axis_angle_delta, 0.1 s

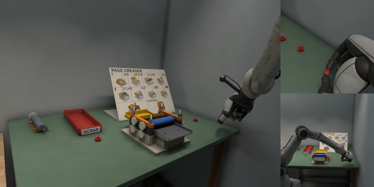R 603 -483 57, 32 20 -93, 53 -85 0, 8, tips 25 45 155, 25 85 157, 9 63 89, -15 60 80, -31 59 72. Base. Camera 56 250 335, 87 -45 -20, -44 -89 8

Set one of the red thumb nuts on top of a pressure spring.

position: 0.0 1.5 0.7; rotation: -0.46 0.89 -0.01 5.5; gripper: 0.0; thumb: 0.1 0.7 -0.2; index: 0.1 -0.8 -0.4; middle: 0.0 0.0 0.1; ring: 0.0 0.0 0.0; little: 0.1 0.0 0.0
base: 0.0 0.0 0.0
